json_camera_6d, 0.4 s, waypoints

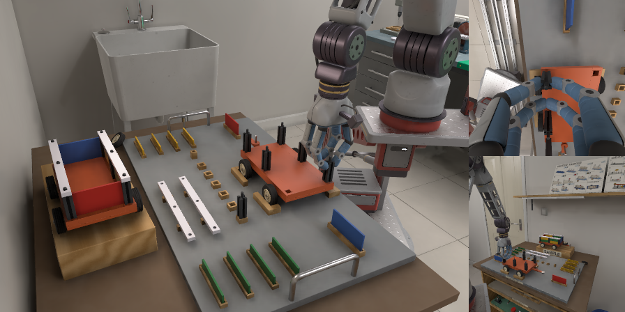R 199 6 874, 0 87 49, -91 20 -37, 9, tips 18 -13 146, 18 12 146, -18 4 142, -18 -6 143. Base. Camera 546, 1 -87 -48
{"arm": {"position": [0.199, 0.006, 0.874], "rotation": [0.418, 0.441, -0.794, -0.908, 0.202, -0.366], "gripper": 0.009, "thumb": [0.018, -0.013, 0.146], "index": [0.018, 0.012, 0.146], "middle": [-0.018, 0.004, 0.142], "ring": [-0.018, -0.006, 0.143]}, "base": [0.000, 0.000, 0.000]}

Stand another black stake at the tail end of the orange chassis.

{"arm": {"position": [0.199, 0.008, 0.875], "rotation": [0.409, 0.440, -0.800, -0.912, 0.194, -0.360], "gripper": 0.009, "thumb": [0.018, -0.014, 0.146], "index": [0.018, 0.013, 0.146], "middle": [-0.018, 0.005, 0.143], "ring": [-0.018, -0.007, 0.143]}, "base": [0.000, 0.000, 0.000]}
